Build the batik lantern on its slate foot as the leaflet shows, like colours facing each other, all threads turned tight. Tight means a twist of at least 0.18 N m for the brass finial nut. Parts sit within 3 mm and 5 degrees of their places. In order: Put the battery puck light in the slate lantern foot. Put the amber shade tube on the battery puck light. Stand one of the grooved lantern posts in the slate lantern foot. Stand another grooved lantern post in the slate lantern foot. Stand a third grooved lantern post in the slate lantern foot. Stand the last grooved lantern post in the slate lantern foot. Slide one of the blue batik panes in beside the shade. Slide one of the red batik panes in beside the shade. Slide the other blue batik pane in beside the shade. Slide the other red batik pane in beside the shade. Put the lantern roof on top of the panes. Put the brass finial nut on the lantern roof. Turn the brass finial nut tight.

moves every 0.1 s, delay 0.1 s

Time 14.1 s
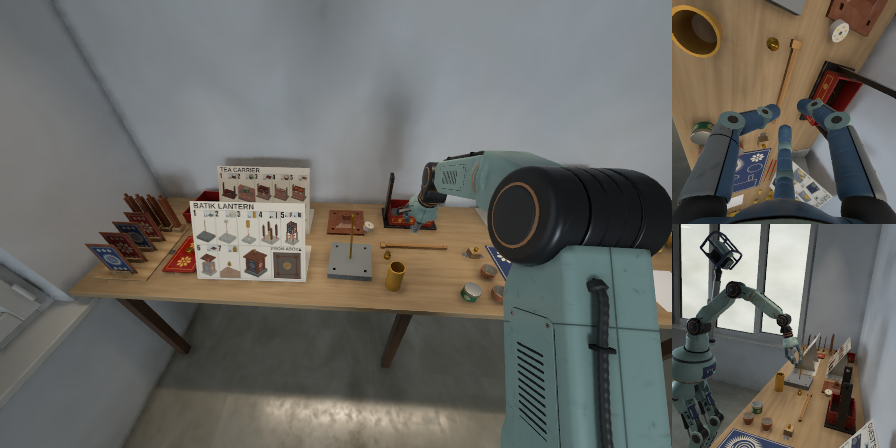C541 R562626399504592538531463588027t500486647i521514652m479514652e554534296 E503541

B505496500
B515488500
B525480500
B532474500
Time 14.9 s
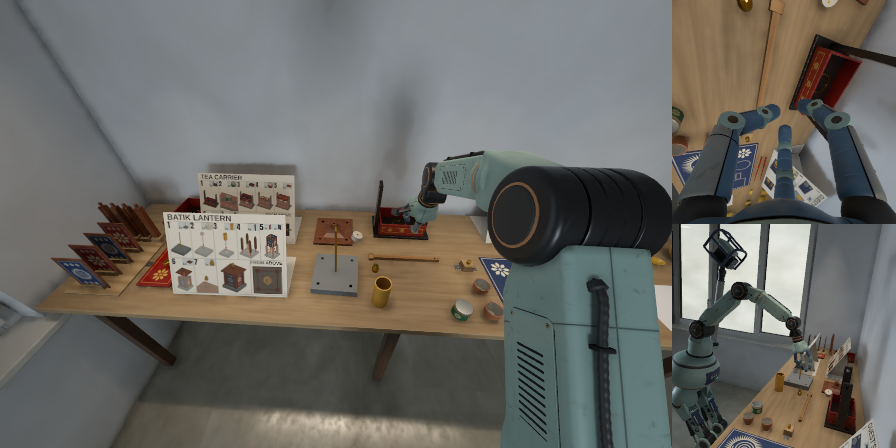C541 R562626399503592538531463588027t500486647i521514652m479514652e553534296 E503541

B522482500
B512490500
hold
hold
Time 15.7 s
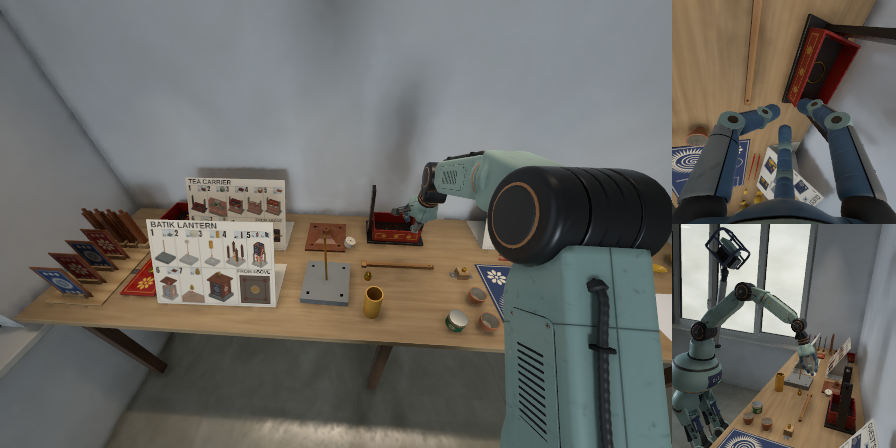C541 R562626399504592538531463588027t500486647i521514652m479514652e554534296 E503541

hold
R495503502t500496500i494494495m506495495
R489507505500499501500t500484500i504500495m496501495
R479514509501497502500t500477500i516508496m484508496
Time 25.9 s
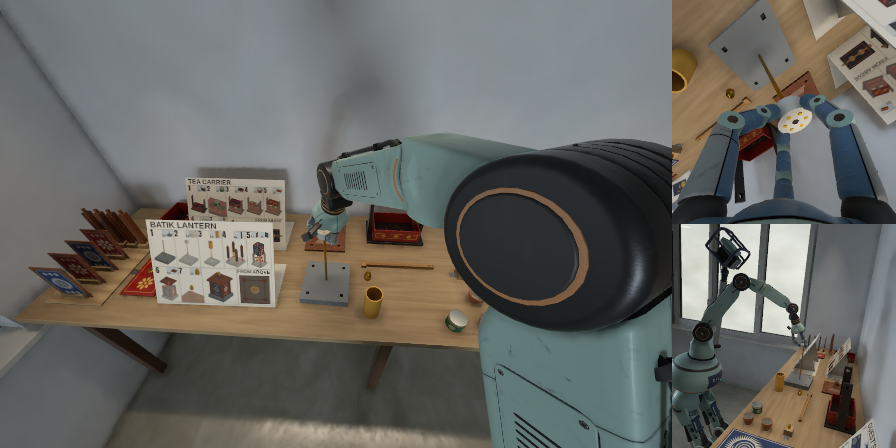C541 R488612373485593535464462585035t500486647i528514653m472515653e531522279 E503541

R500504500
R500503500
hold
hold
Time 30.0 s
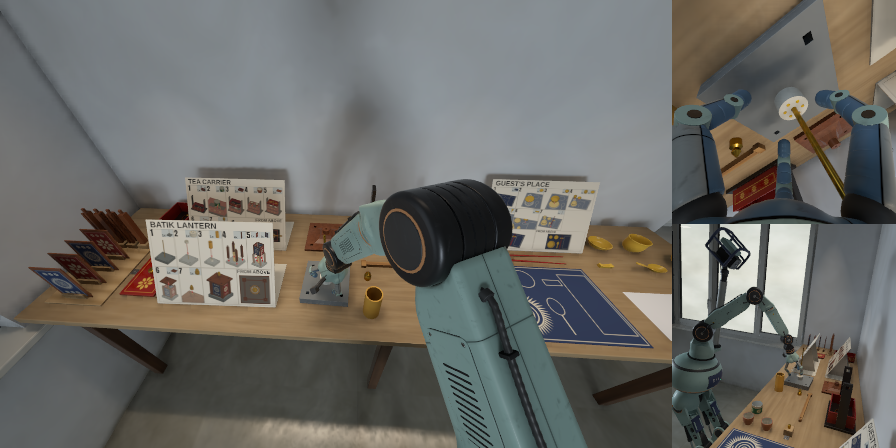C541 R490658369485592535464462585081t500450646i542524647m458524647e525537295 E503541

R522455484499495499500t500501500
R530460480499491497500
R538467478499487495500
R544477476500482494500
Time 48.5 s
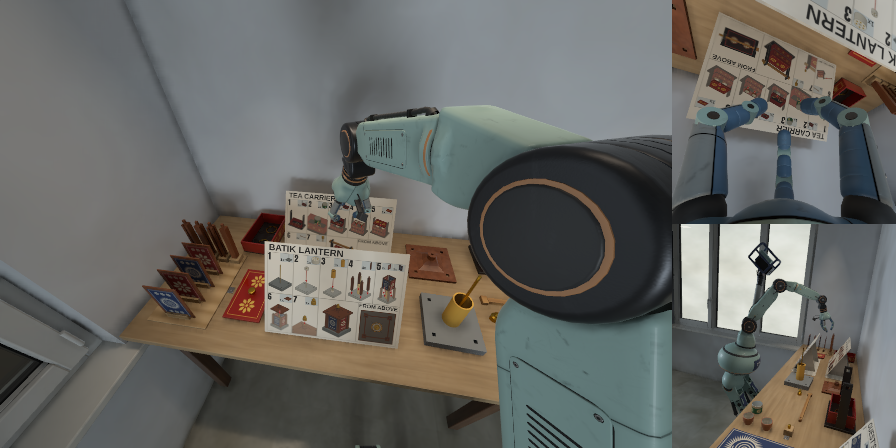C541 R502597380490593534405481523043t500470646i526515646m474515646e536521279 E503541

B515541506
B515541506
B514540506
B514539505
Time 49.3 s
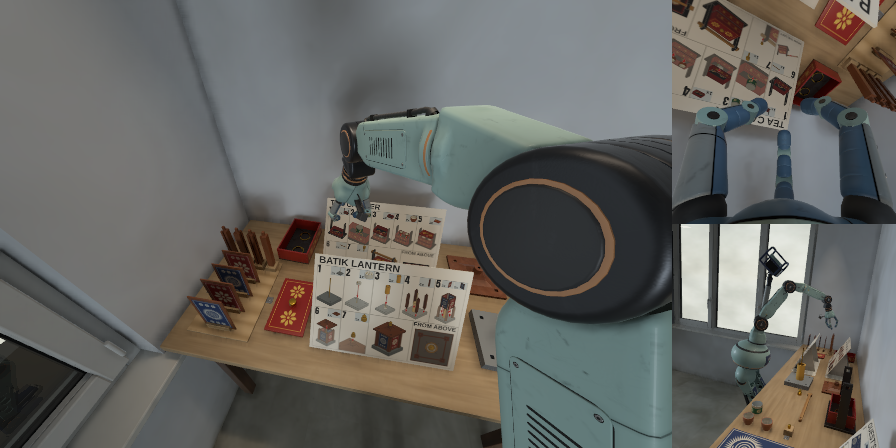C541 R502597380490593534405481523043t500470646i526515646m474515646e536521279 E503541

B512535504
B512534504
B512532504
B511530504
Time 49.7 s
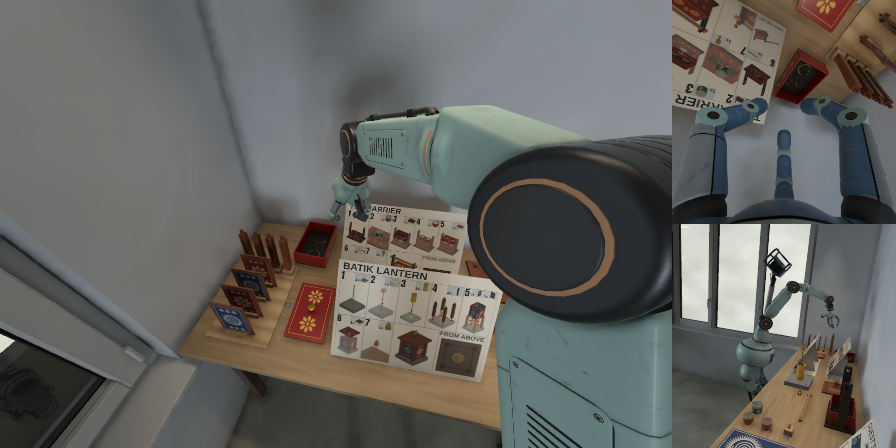C541 R502597380490593534405481523043t500470646i526515646m474515646e534521279 E503541

B511529504
B510528504
B510527504
B509526504
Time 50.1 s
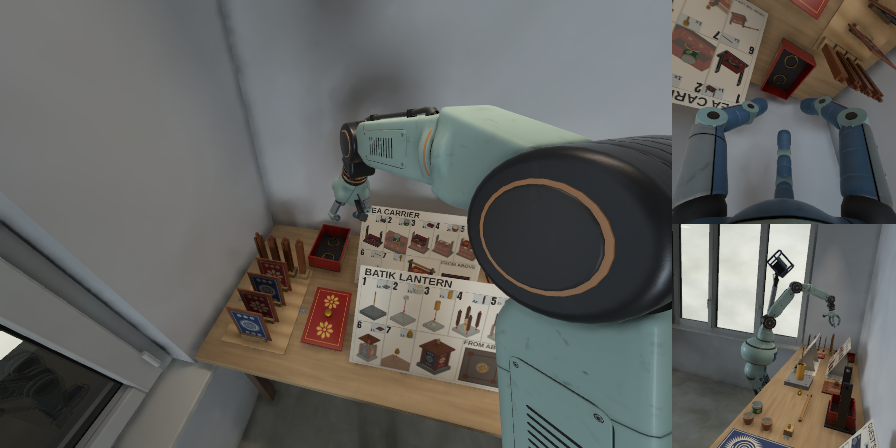C541 R502597380490593534405481523043t500470646i526515646m474515646e536521279 E503541

B508524503
B508522503
B508520503
B507517502
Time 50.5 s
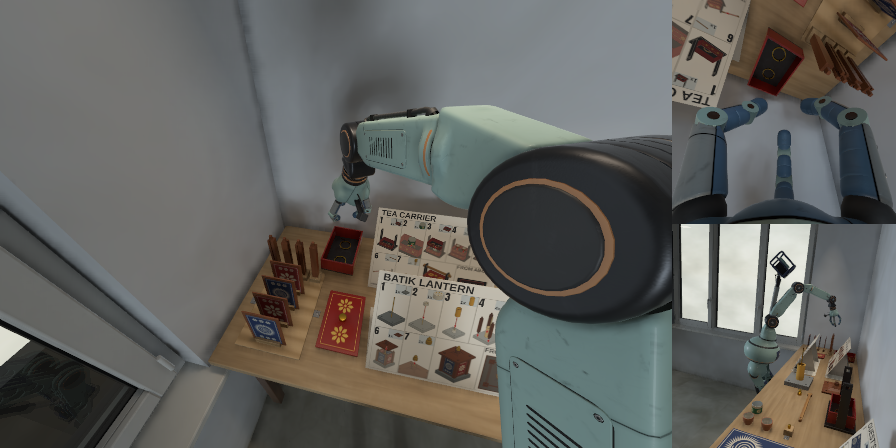C541 R502597380490593534405481523043t500470646i526515646m474515646e535521279 E503541

B506516502
B505514502
B504512502
B503511501
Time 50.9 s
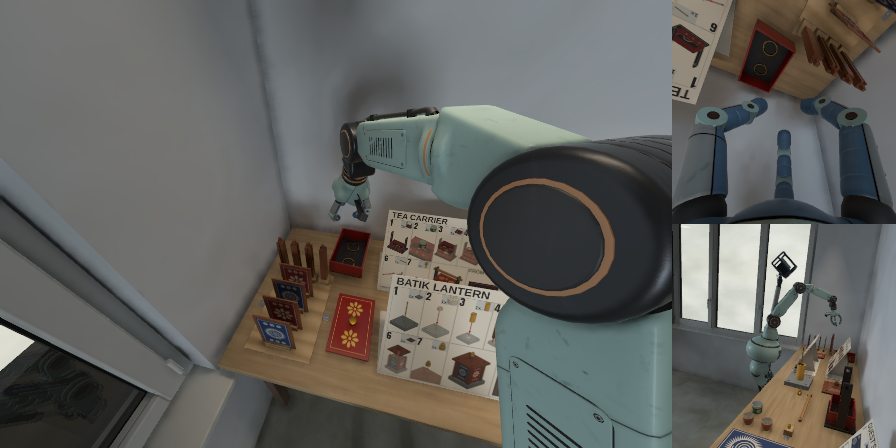C541 R502597380490593534405481523043t500470646i526515646m474515646e536521279 E503541

B503509501
B503506501
B502504501
hold
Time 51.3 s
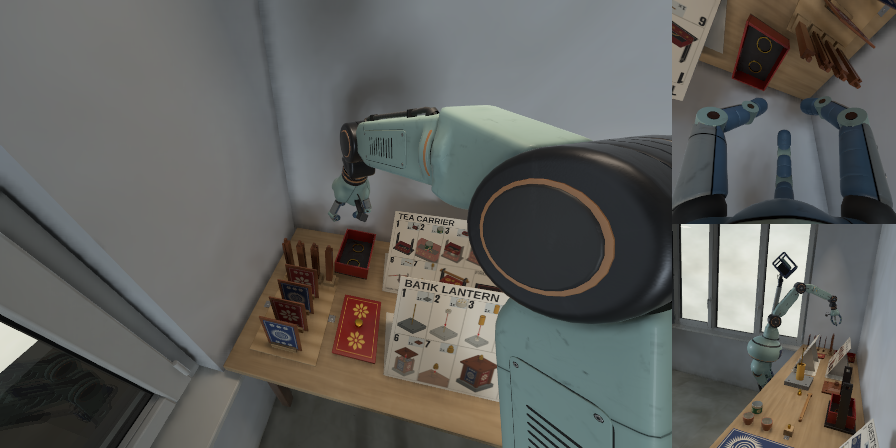C541 R502597380490593534405481524043t500470646i526515646m474515646e536521279 E503541

hold
hold
hold
hold
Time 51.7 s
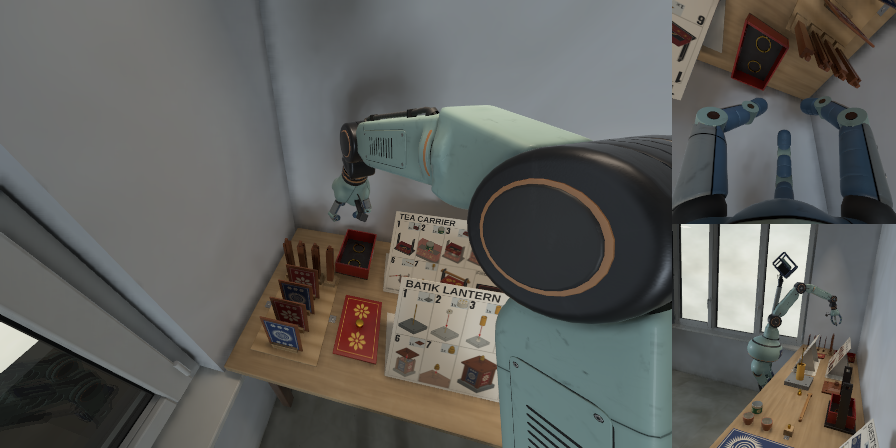C541 R502597380490593534405481523043t500470646i526515646m474515646e536521279 E503541

R500499500
R500493501e500494500
R500486501e500486500
R500485502e499480501
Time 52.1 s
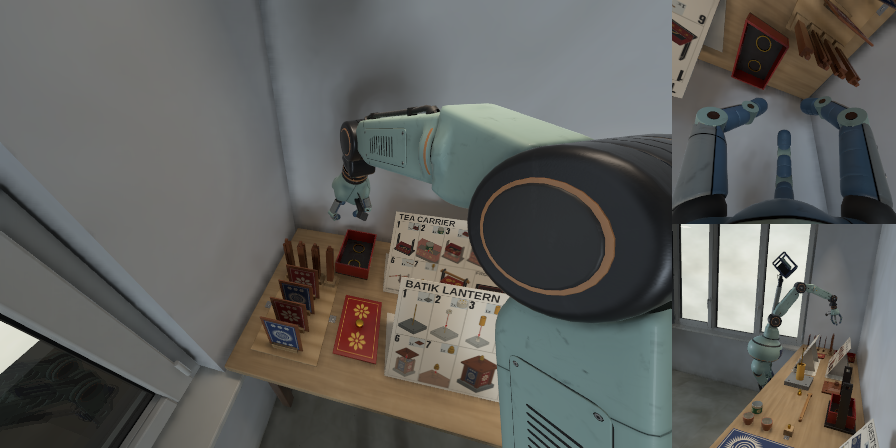C541 R502595381490593535405481523043t500470646i526515646m474515646e536522279 E503541

R500493501e499484501
R500501499
hold
hold
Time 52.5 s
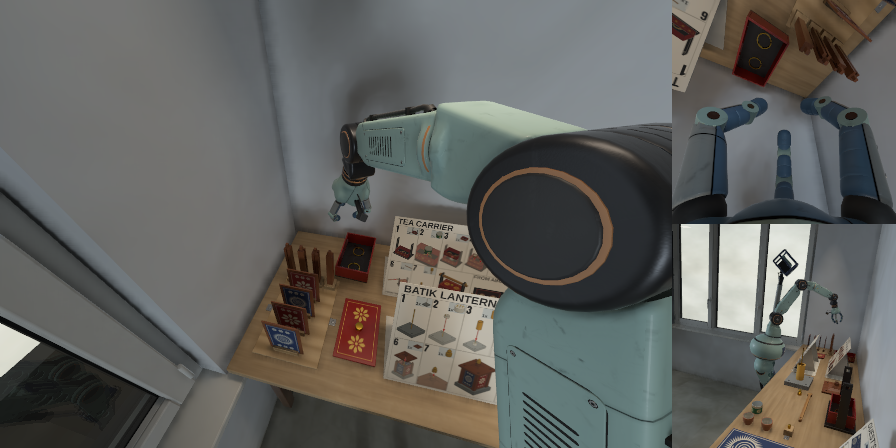C541 R502598380490593534405481524043t500470646i526515646m474515646e536520279 E503541

hold
hold
E495503
E474512
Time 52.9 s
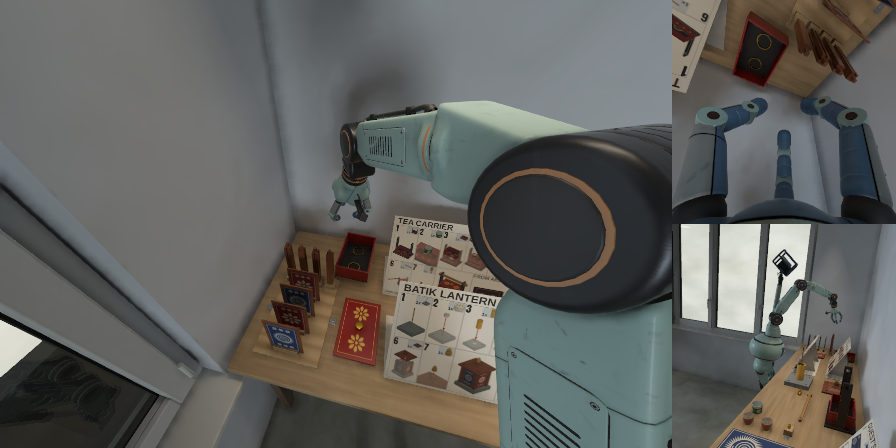C541 R501597381489593534405481523043t500470646i526515646m474515646e536520279 E503541

E442527
E411541
E393549
E394548
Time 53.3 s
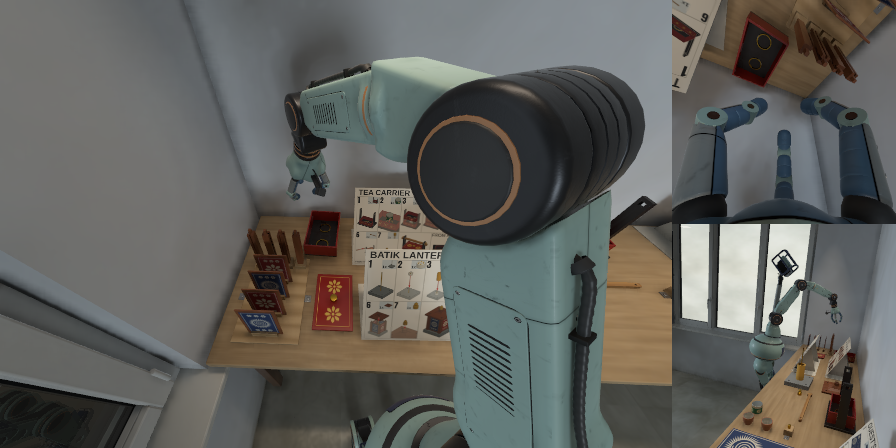C549 R455594377479593529402481493043t500470646i526515646m474515646e519517292 E485550

E416538
E450523
hold
hold
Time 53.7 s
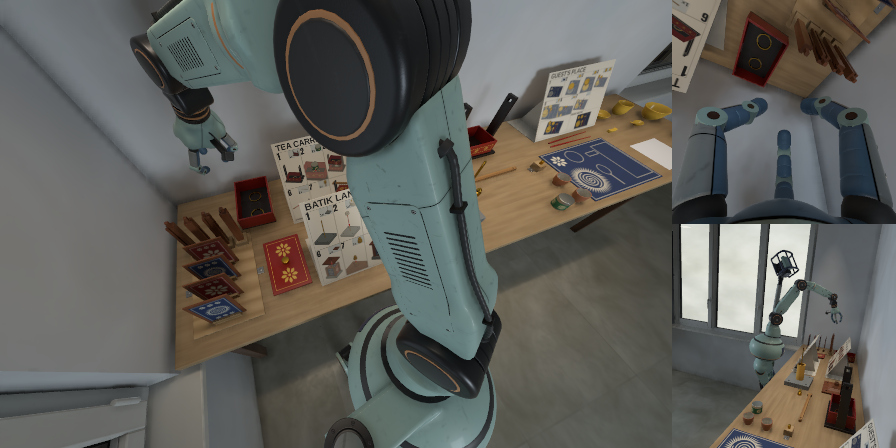C557 R417592363472593523408481466043t500470646i526515646m474515646e501515298 E469557

hold
hold
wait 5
R500501500499500500500
R499506498494499500500
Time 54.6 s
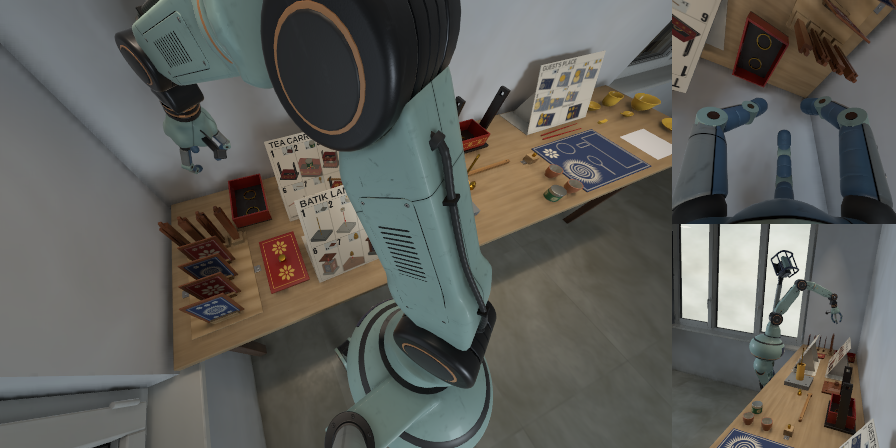C557 R415592362472593522408481465043t500470646i526515646m474515646e500515298 E468557

R498513495489497500500
R496525493482495500500
R494536492478494499500
R493544493483495500500
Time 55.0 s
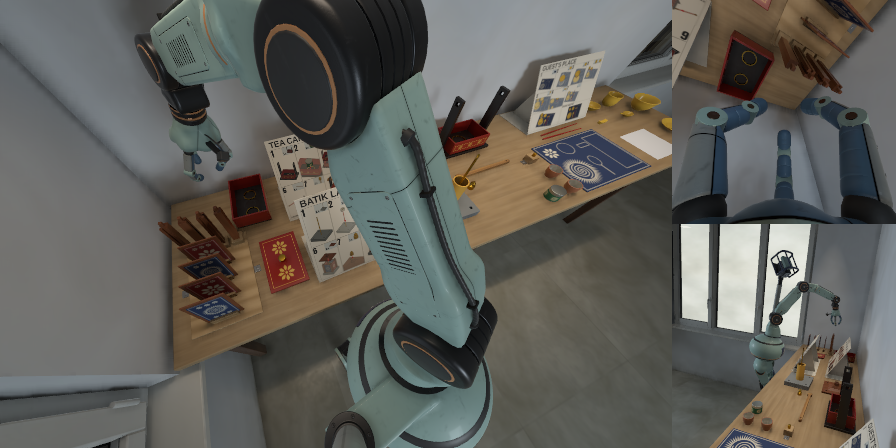C557 R413603358472596497410473465044t500470646i526515646m474515646e495521306 E468557

R493545495492497500500
R496539495497499500500
R496531496
R497522498
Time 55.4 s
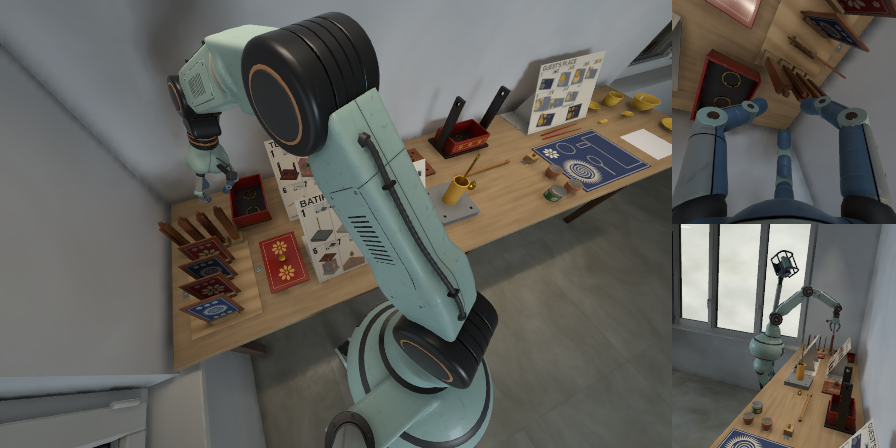C557 R411619356472595489411470464044t500470646i526515646m474515646e489528311 E468557

R499515500
R499507500
hold
R500500500
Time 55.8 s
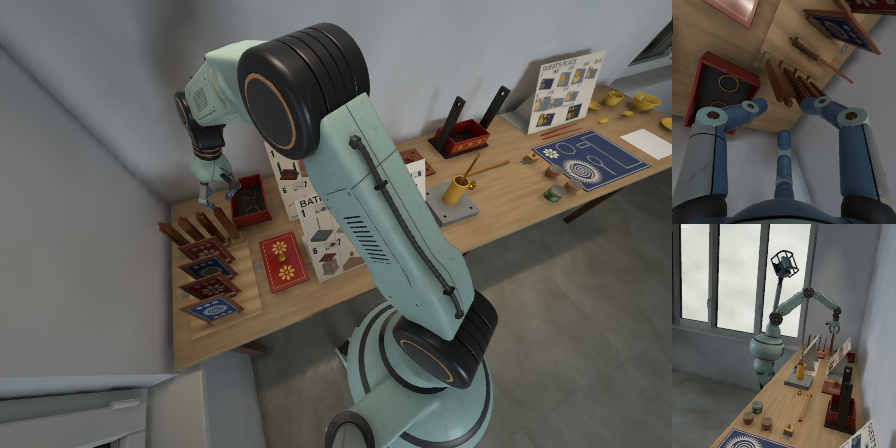C557 R410623356472595489411470464044t500470646i526515646m474515646e488529312 E468557

hold
R500501500
R500505499
R499511498499500501500
R497518498
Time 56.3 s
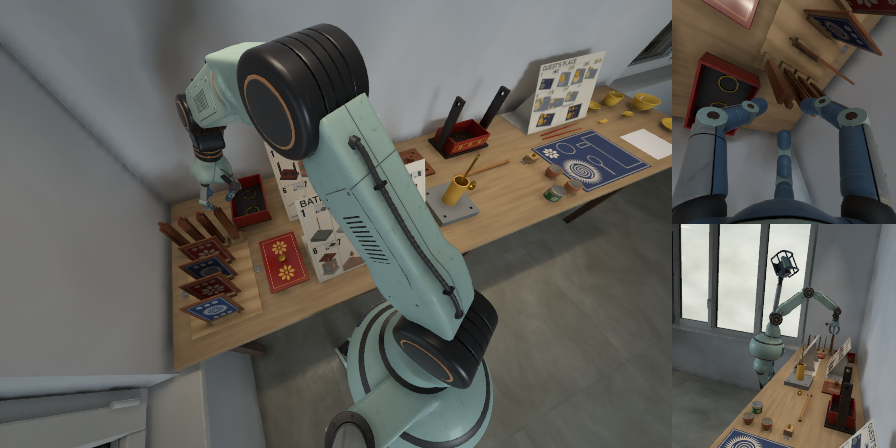C557 R410625355472595489411470465044t500470646i526515646m474515646e488529312 E468557

R495523497500501501500
R494523497
R495520497
R496513498
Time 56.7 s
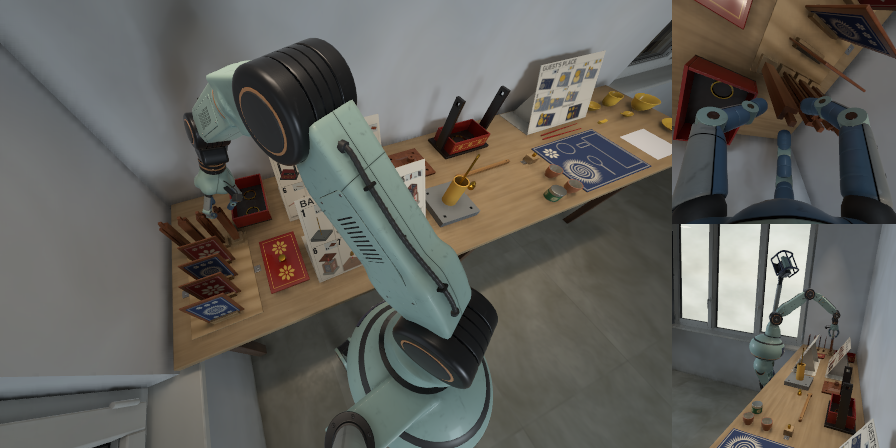C557 R408634354471595489411469465044t500470646i526515646m474515646e485533314 E468557

R497508499
hold
hold
hold
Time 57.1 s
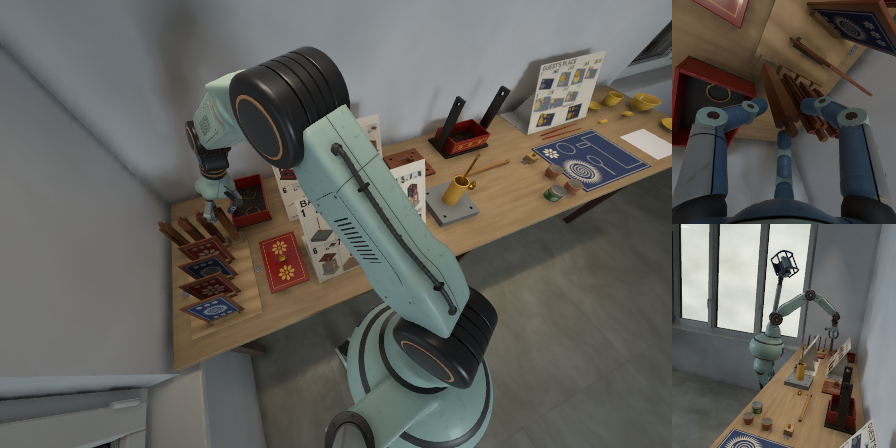C557 R407637354471595489412469465044t500470646i526515646m474515646e484535314 E468557

Rt500512501i493496502m507496502
hold
Rt500512500i493496502m507496502
Ri493495501m507495501
Ri492495499m509495499
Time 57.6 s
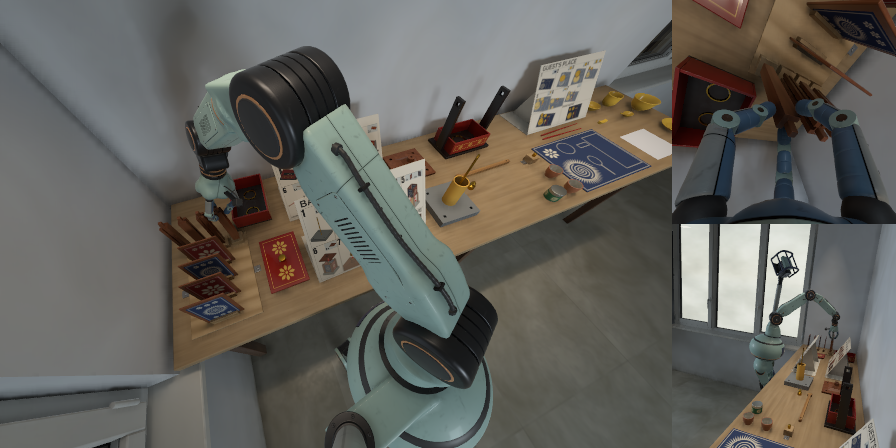C557 R407637354471595489412469465027t500482647i520512649m480512649e484535314 E468557

Ri490494498m510494498
Rt500501499i489494497m512494497
Rt500502498i488495497m512495496
Rt500504498
Rt500505497i488497496
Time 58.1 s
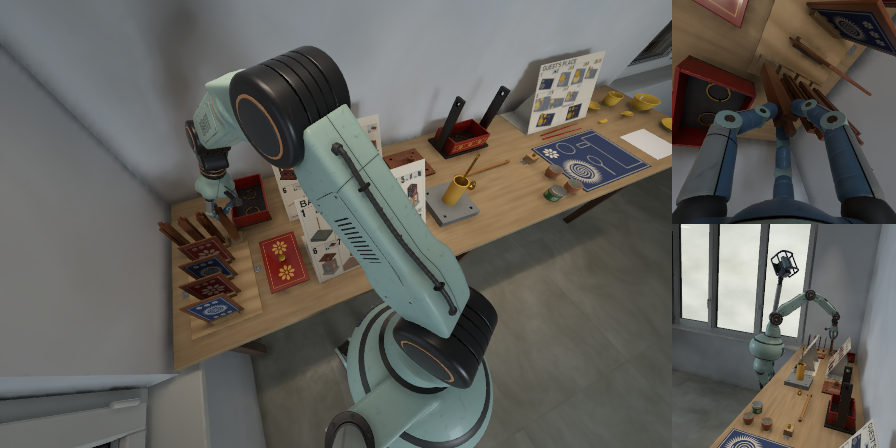C557 R407637354471595489412469465019t500484646i517508651m484508650e484535314 E468557

Rt500506498
Rt500507498
hold
R500497500
R500491500
R500483500
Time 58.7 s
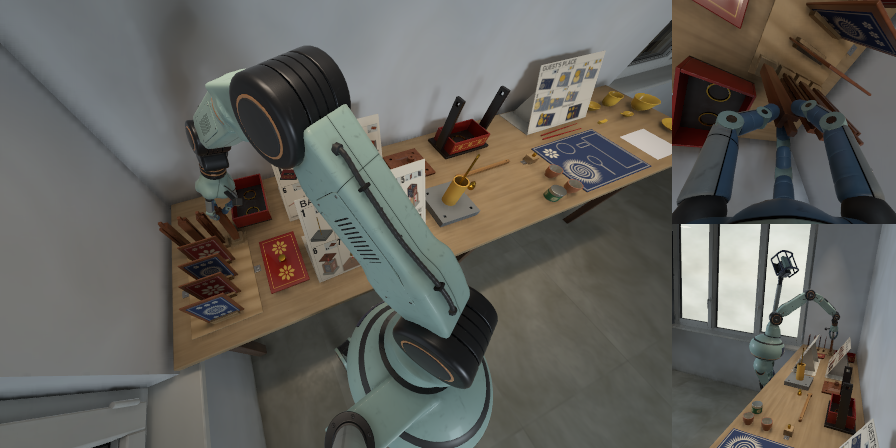C557 R407636354471595489412469465018t500485647i517509651m484508650e484534314 E468557

R500478500
R500478500
R500483500
R500491500
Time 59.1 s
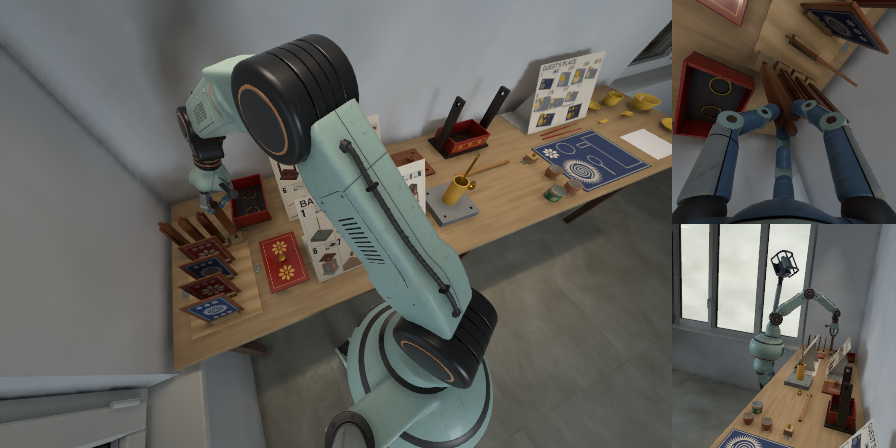C557 R407627354471595489412469465018t500485647i517509651m484508650e486531312 E468557

hold
hold
R501489501
R504478502501500500500
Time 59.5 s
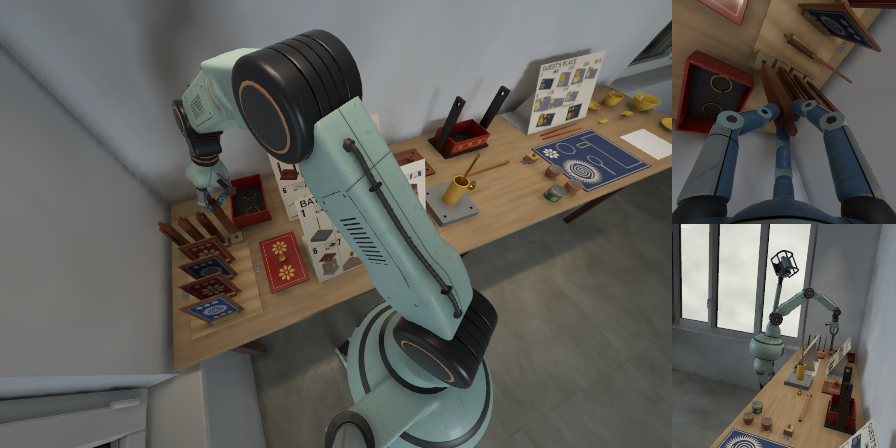C557 R407626354471595489411469465018t500485647i517509651m484508650e487530312 E468557

R509468504502501500500
R516463506504503500500
R526457510507505500500
R536456513509507499500
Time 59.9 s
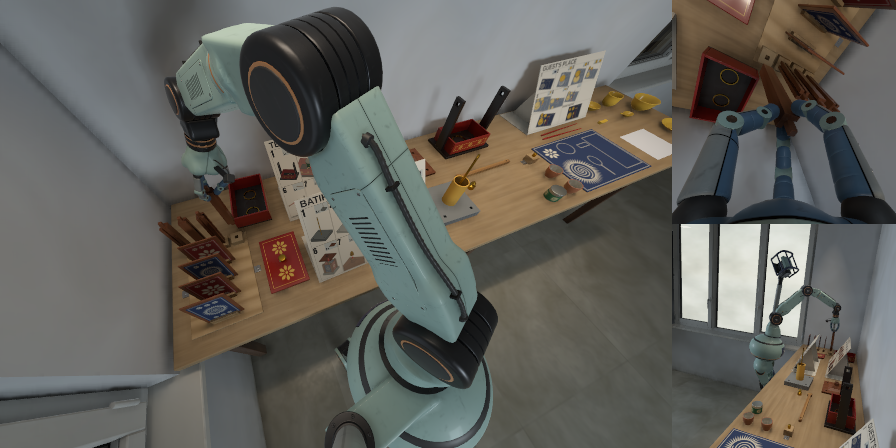C557 R411614356470595493411470466018t500485647i517509651m484508650e492524308 E468557

R544459515510510498500
R548462516510512498500
R551466516509513497500
R553470516507514497500
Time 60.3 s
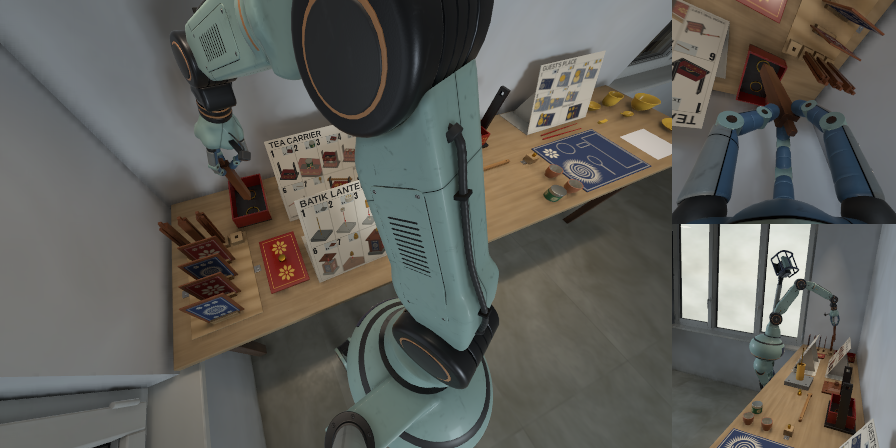C557 R431594363472595513406476477018t500485647i517509651m484508650e510510297 E468557

R555472516505515497500
R557475516503515498500
R558477515501516498500
R559478514500517499500
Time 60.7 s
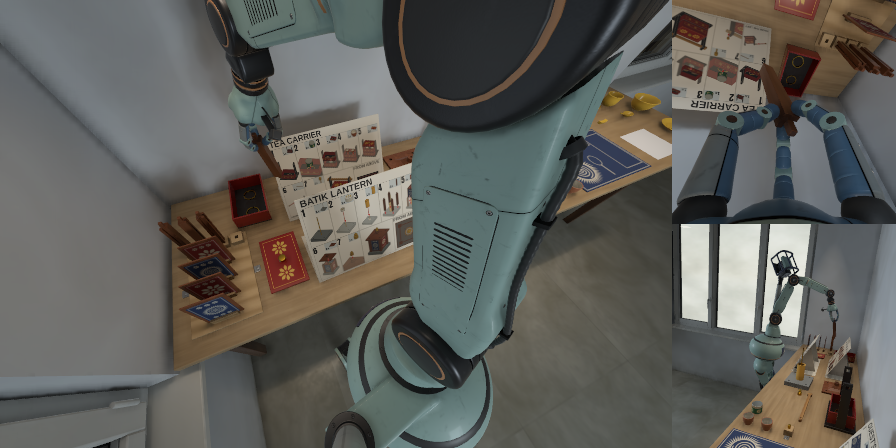C557 R452584369478595523403479494018t500485647i517509651m484508650e520506290 E468557

R559480512499518499500
R560481511499518500500
R561482510498518500500
R562483508498519500500
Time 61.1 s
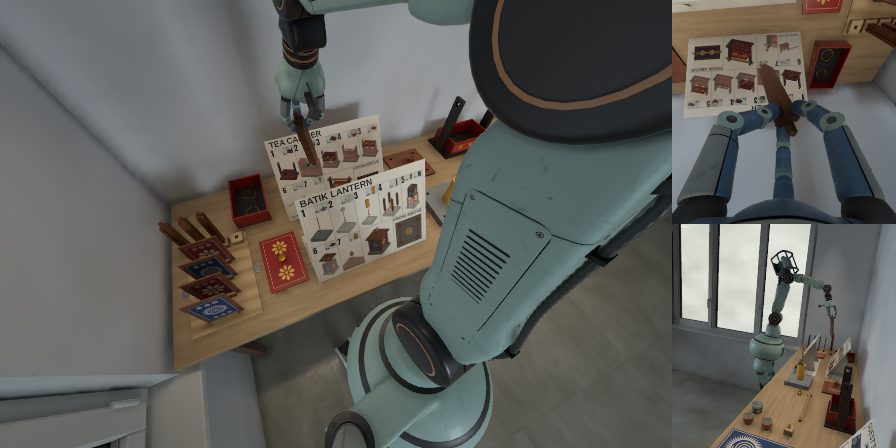C557 R481574375484595528405478522018t500485647i517509651m484508650e530502281 E468557

R561485507499519500500
R562486506499519499500
R563488505499519499500
R564490504499519500500
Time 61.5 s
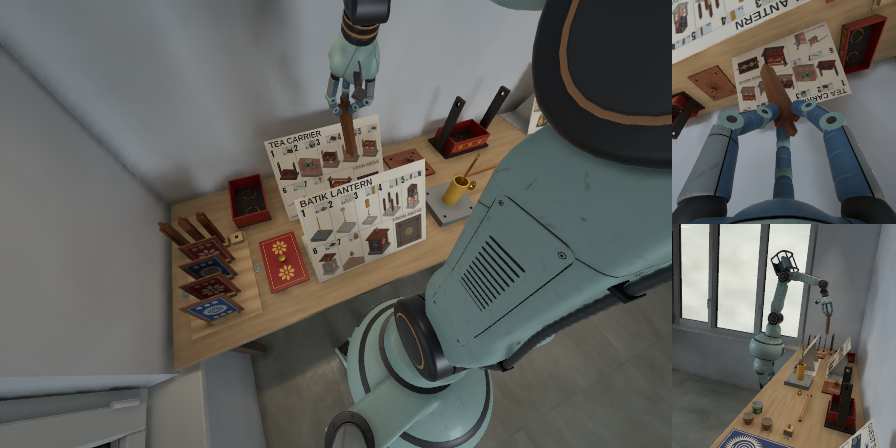C557 R504568378490595529413478544018t500485647i517509651m484508650e533501277 E468557

R564493502499518500500
R564495501499517499500
R564498500499517499500
R565502499500517500500
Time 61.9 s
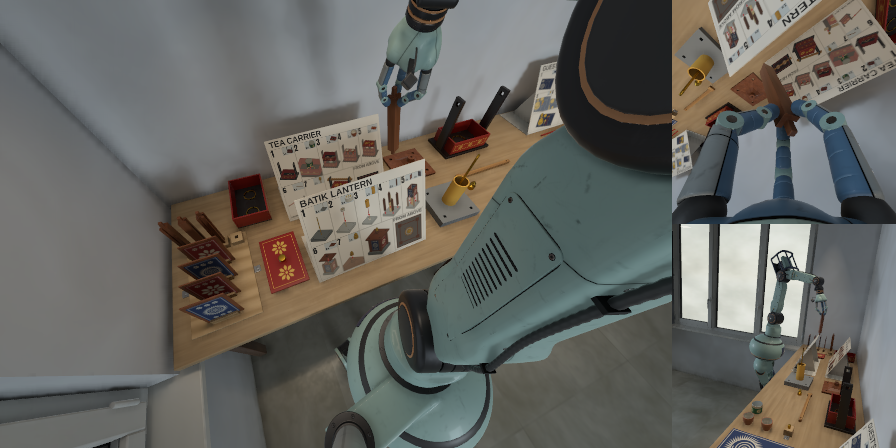C557 R535564379498596529430478568018t500485647i517509651m484508650e533501275 E468557

R565508498500516502500
R563513496499514503500
R562520495499513504500
R559526495499511505500
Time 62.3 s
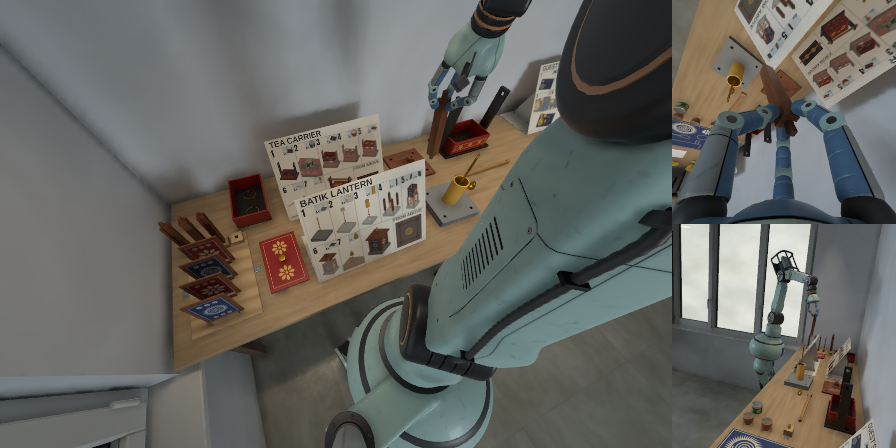C557 R560567377500596529446476580018t500485647i517509651m484508650e535501277 E468557

R556534494499509506500
R550540494500507506500
R543547494500506506500
R537553494500505505500
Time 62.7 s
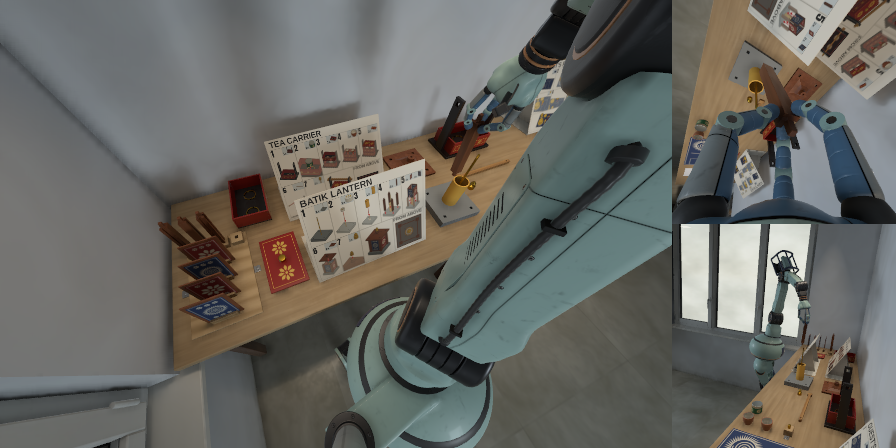C557 R585584375494596528460472587018t500485647i517509651m484508650e544504289 E468557

R529557496500504504500
R522560496500503503500
R514557497500502502500
R509550498501501501500
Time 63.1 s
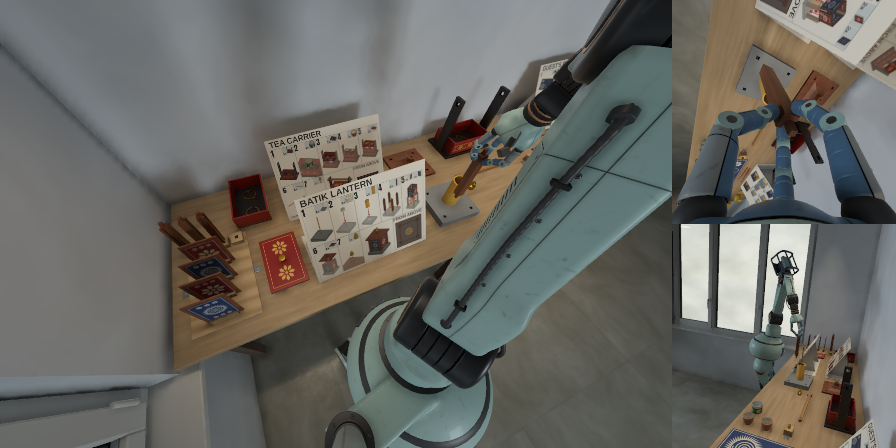C557 R597608373489595528467470589018t500485647i517509651m484508650e555508299 E468557

R505542499
R502534499
R501524499500500500500
R501515499
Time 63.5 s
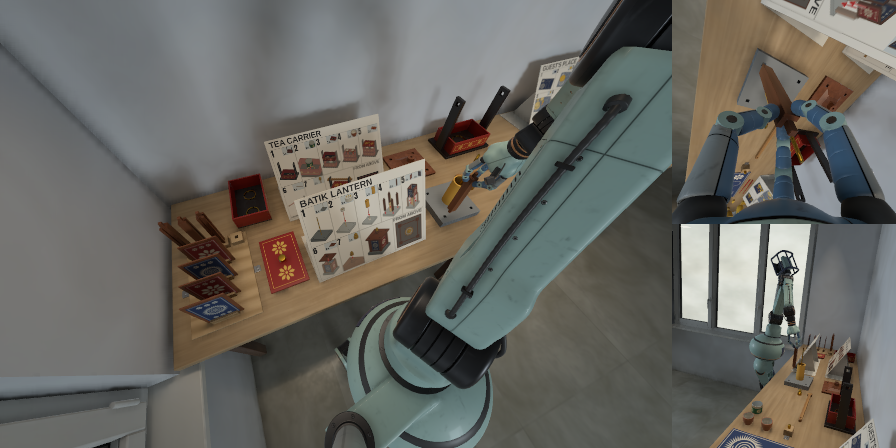C557 R599624373489595529468469589018t500485647i517509651m484508650e560512304 E468557

R500508500
R500502500
hold
hold
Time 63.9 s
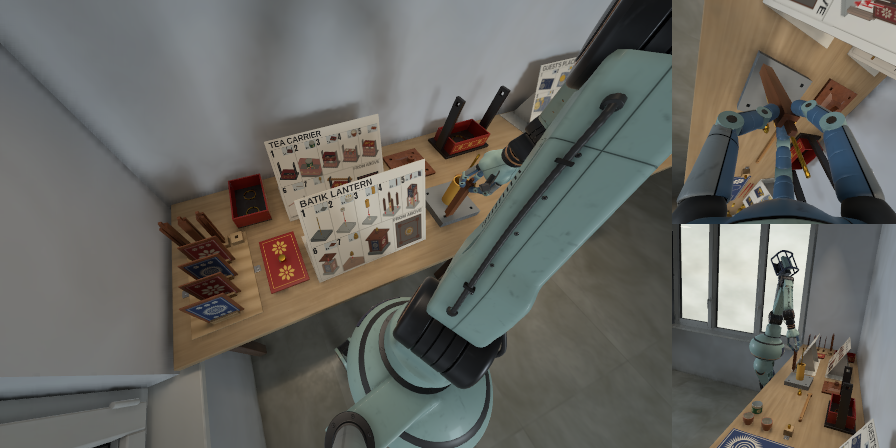C557 R599628373488595529468469589018t500485647i517509651m484508650e562513306 E468557

R500500500
R500501501
R500503503
R500504504
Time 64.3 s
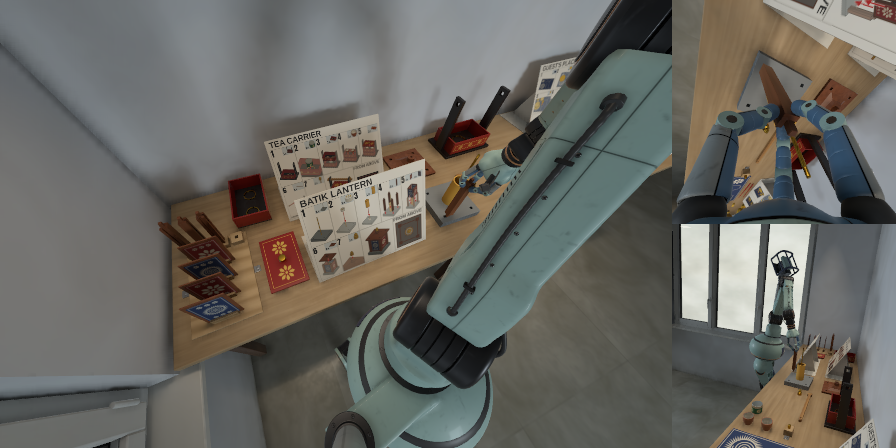C557 R599629373488595529468469589018t500485647i517509651m484508650e562513306 E468557

R500504504
R501503503
R501503503
R500504502
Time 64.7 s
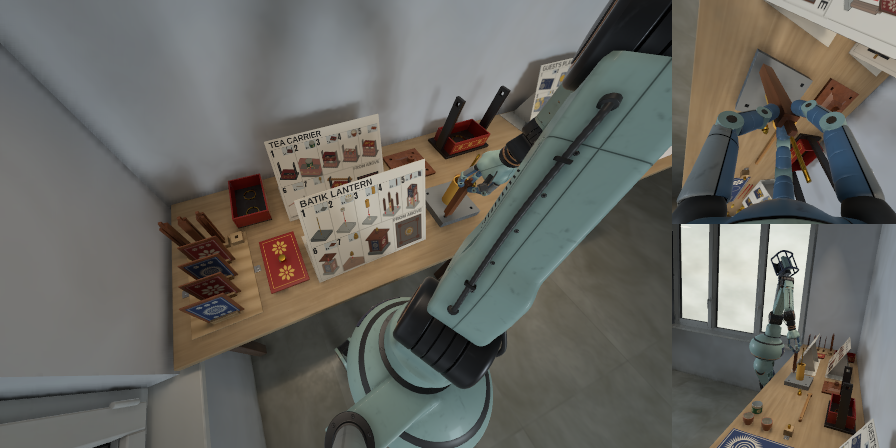C557 R599630375488595529468469589018t500485647i517509651m484508650e563514308 E468557

R500505501
R500505500
R500505499
R499505499
